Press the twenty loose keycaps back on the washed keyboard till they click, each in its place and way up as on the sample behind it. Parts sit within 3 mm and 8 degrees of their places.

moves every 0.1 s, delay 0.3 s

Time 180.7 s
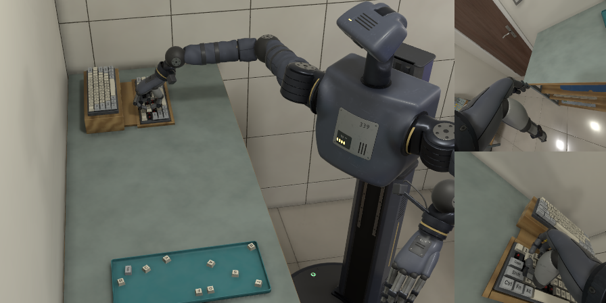C537 R430812717500600500401500490004t518533607i518559608m506545563r490542556l478542551e533756725 L593765477500600500567500574096t515512623i521394624m504394625r487393622l472396602e686741505

hold
R500502501499501500500
R500505501499502500500
R500506500
R500506500
R500505500
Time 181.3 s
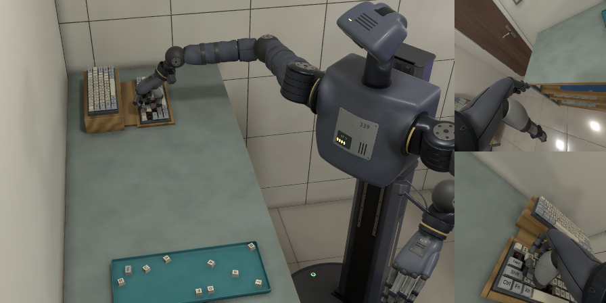C537 R429812717500600500400500491004t518533607i518559608m506545563r490542556l478542551e533757725 L593765477500600500567500574096t515512623i521394624m504394625r487393622l472396602e686741505

R500504500
R500503500
Rt501504498i501496498r500501499
Rt500501499i500498499r500501500
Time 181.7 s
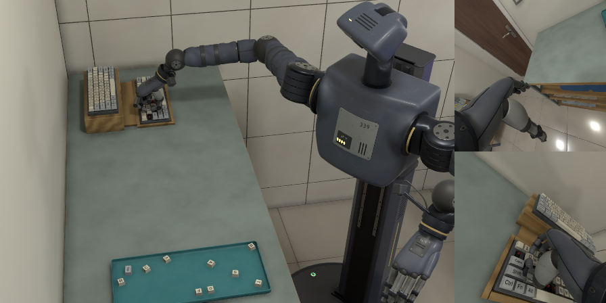C537 R429815717500600499400500491004t518533607i518559608m506545563r490542556l478542551e532757725 L593765477500600500567500574096t515512623i521394624m504394625r487393622l472396602e686741505

Rt500499500i500501500r500499500
Rt500497501i500502500r500499500
Rt500498500
Ri500503500m500500501r500500501l500500501
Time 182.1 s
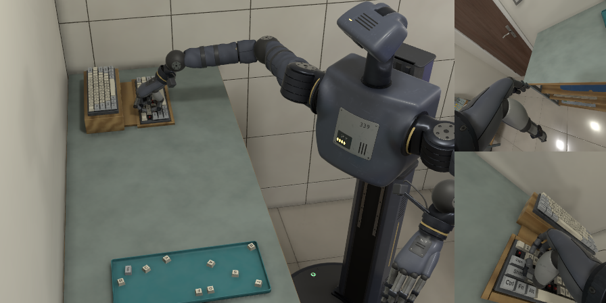C537 R429816717500600499400500491004t518533607i518559608m506545563r490543556l478542551e532757725 L593765477500600500567500574096t515512623i521394624m504394625r487393622l472396602e686741505

hold
Rt500501500m500500502r500500501l500499501
Rm500499503r500499502l501499502
Rl500500501
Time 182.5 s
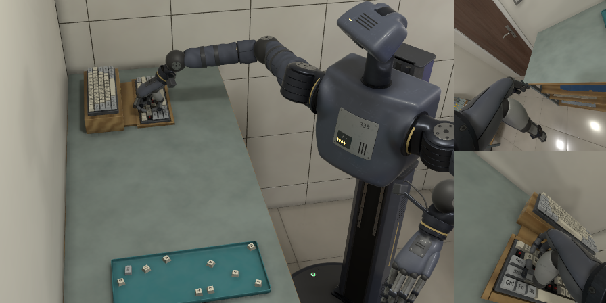C537 R429816717500600499400500491007t518531606i518562608m506545564r491542557l478541552e532757725 L593765477500600500567500574096t515512623i521394624m504394625r487393622l472396602e686741505

Rl500500501
Rr500500501
R500499499
R500492498
